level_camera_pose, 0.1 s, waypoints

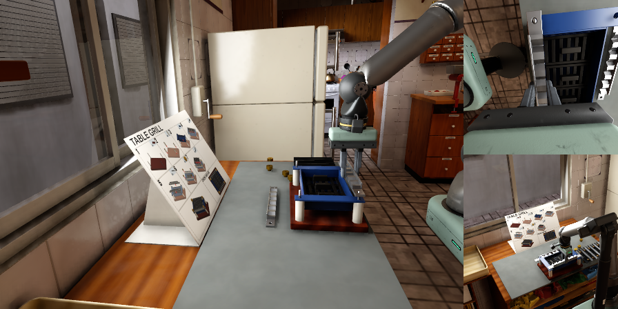R 303 295 765, 0 100 -1, -99 0 17, 22. Base. Camera 410, -1 29 96, 100 5 0
R576574441500600499401500517022 B500500500

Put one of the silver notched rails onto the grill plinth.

R576576441500600499401500517012
